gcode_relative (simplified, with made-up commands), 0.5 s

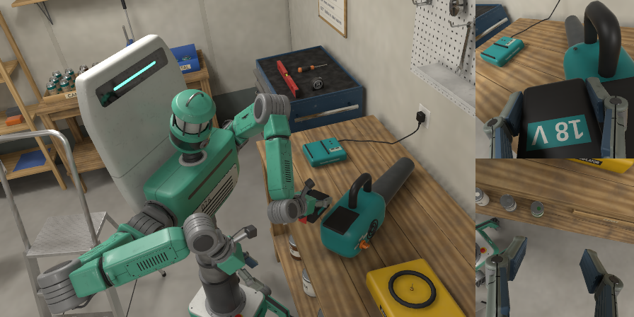R 443 -315 1188, 39 31 -87, 63 -77 1, 63. L 447 124 1092, 18 89 -41, 98 -20 -1, 69. Base. Camera 862 -871 2057, -48 66 -58, 86 49 -15

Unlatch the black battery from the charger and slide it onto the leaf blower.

T2 G91 G1 X74.1 Y6.3 Z-11.4 A0.0 B0.0 C0.0 S59.1
